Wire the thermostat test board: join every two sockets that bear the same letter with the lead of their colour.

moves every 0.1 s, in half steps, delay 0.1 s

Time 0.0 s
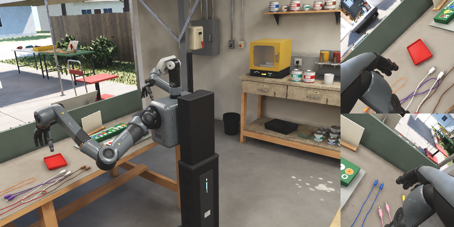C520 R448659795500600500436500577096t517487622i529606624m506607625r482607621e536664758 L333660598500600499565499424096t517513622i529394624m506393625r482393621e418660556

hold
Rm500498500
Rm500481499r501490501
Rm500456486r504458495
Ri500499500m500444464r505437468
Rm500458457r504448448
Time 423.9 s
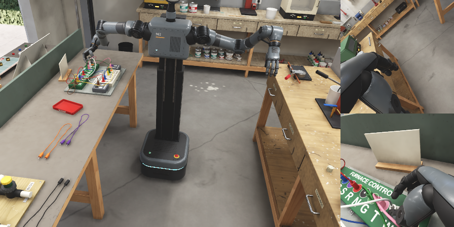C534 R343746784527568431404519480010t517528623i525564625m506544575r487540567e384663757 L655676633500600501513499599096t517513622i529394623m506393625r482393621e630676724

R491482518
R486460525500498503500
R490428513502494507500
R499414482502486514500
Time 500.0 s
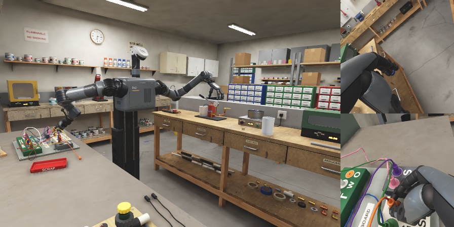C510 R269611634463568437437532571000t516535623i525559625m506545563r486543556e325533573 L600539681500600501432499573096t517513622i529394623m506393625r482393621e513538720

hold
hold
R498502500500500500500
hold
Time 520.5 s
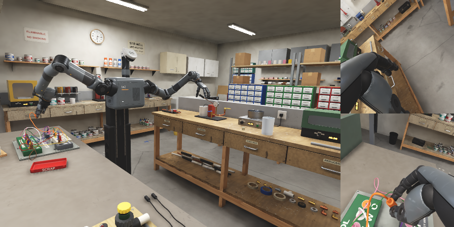C510 R243577622476592470440510579000t515535623i525558625m506545564r486543557e324481570 L575539708500600501432499574096t517513622i529394623m506393625r482393621e489538746

R432528499477454516500e434644501
R428534503473450514500e431642537
R429542511471448510500e428622582
R431550515468448506500e433606617
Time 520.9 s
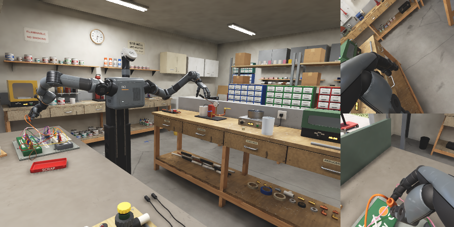C510 R230584621481584448417514554000t515536623i525558625m506545564r486543557e311508572 L575539707500600501432499574096t517513622i529394623m506393625r482393621e489538747

R441558514468454506500e446580632
R465568511478472504500
R482568507490490503500
R496558500496498502500
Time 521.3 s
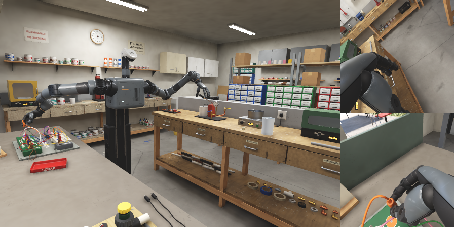C510 R219596623498571429404519522000t515536623i525558625m506545564r486543557e300526596 L575539708500600501432499574096t517513622i529394623m506393625r482393621e489539746

R500542500
R500520500t504516495
Rt503511497i499489496
Rt503507498i499492497
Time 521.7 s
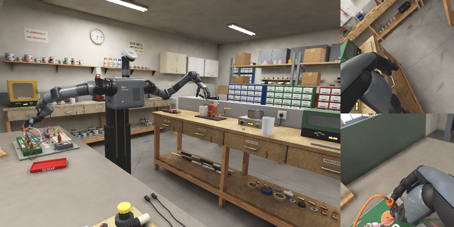C510 R218605623498569428404518520000t515536623i525558625m506545564r486543557e300531601 L575539707500600501432499574096t517513622i529394623m506393625r482393621e489539746

hold
R500500500
hold
hold
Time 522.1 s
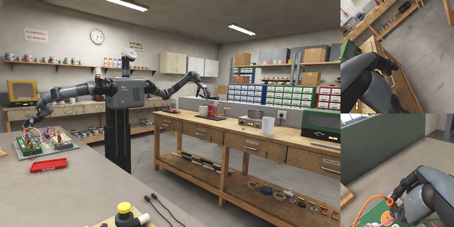C510 R218605623498569428404518521000t515535623i525558625m506545564r486543557e300531600 L575539707500600501432499574096t517513622i529394623m506393625r482393621e489539746

R502502498500500498500
R504502494498500496500
R503504492498500496500
R503504492498500496500
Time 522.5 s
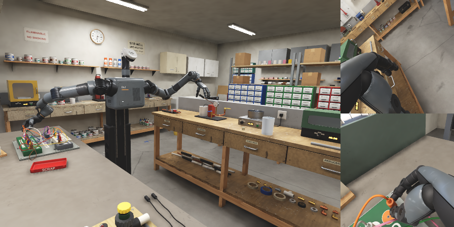C510 R218605622499569427404520520000t515535623i525558625m506545564r486543557e300531600 L575539707500600501432499574096t517513622i529394623m506393625r482393621e489539746

R505504492498500494500
R505504490498500494500
R503506490498500496500
R503506492498500496500
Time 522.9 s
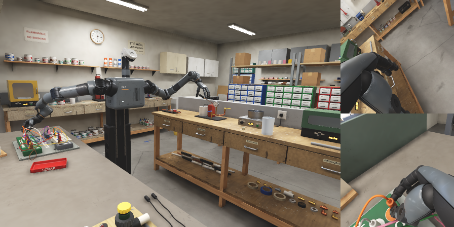C510 R219606620501568426405523520000t515535623i525558625m506545564r486543557e300531600 L575539707500600501432499574096t517513622i529394623m506393625r482393621e489539746

R505504492498500496500
R505504492498500496500
R503504492498500496500
R503504492498500494500
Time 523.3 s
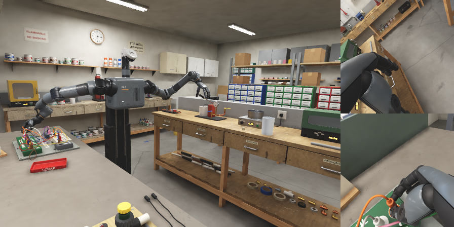C510 R220607618503566425406526520000t515535623i525558625m506545564r486543557e300531599 L575539707500600501432499574096t517513622i529394623m506393625r482393621e489539746

R504506496498500496500
R502508498
R500508500
R500506500
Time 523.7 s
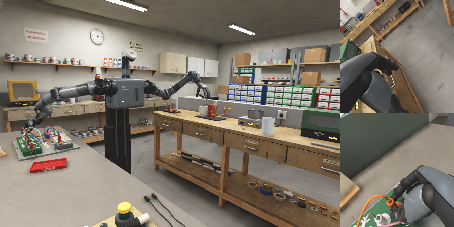C510 R221609617504565424406529519000t515535623i525558625m506545564r486543557e300532599 L575539707500600501432499574096t517513622i529394623m506393625r482393621e489539746

R500506502
R500506500
R500506500
R500506498
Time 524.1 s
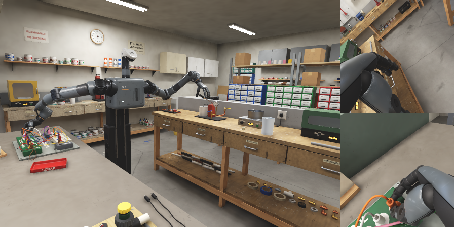C510 R221610618504565424406529519000t515535623i525558625m506545564r486543557e300533600 L575539707500600501432499574096t517513622i529394623m506393625r482393621e489539746

R500506500
R500506500
R500508500t503509498i499491497
R500500500t503511497i499489496
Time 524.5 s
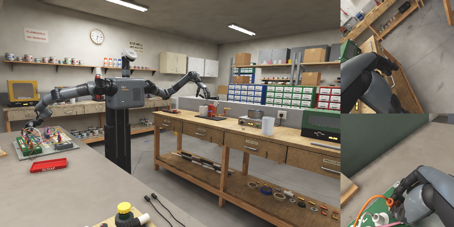C510 R221611618504565424406528519001t515535623i525558625m506545564r486543557e300533600 L575539707500600501432499574096t517513622i529394623m506393625r482393621e489539746

Rt503513496i499487495
hold
hold
hold
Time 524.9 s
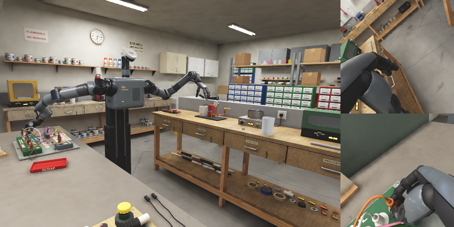C510 R221611618504565424406529519000t514535623i524558625m506545564r486543557e300533600 L575539707500600501432499574096t517513622i529394623m506393625r482393621e489539746

hold
Rt504512497i499488496
R500500500t503508498i499492497r500501499
R500502500
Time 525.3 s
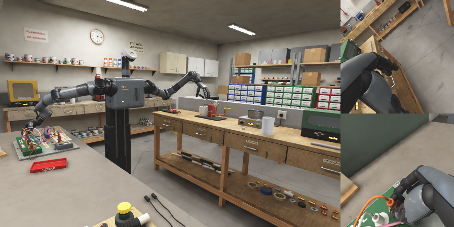C510 R221611618504565424406529519000t514535623i525558625m506545564r486543557e300533600 L575539707500600501432499574096t517513622i529394623m506393625r482393621e489539746

R500504500
R500506500
R500508500
R500508498t503510497i499490496
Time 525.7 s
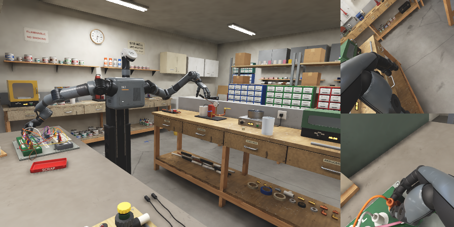C510 R221611618504565424406528519000t515535623i525558625m506545564r486543556e300533601 L575539707500600501432499574096t517513622i529394623m506393625r482393621e489539746

R500508498t503512497i499488496
R500510498t503514496i499486495
R500510498t504516495i499485494
R500512498t504518494i499483493
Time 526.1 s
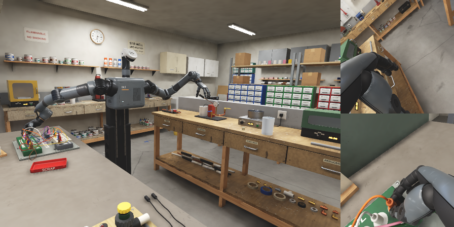C510 R221612618504565424406528520000t515535623i524557625m506545564r486543556e300534601 L575539707500600501432499574096t517513622i529394623m506393625r482393621e489539746

Rt504519494
hold
hold
R498502498
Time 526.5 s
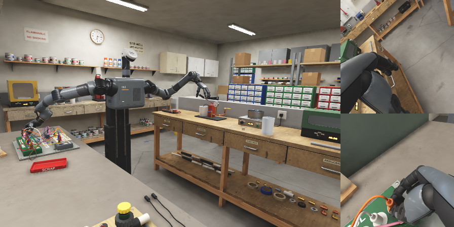C510 R221612618504565424406528519000t515535623i524557625m506545564r486543556e300534602 L575539708500600501432499574096t517513622i529394623m506393625r482393621e489539746

hold
hold
hold
R498500500
hold
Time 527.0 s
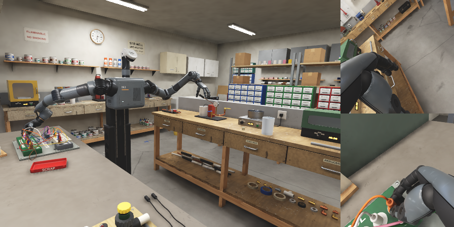C510 R221612618504565424406529519000t514535623i524557625m506545564r486543556e300534601 L575539708500600501432499574096t517513622i529394623m506393625r482393621e489539746

hold
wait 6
R500502500t504517494i499484493m500500501r500499501
R502506498t503508497i499493497m500499505r500498504
R502508496t502498500i500502500m500498508r500497507
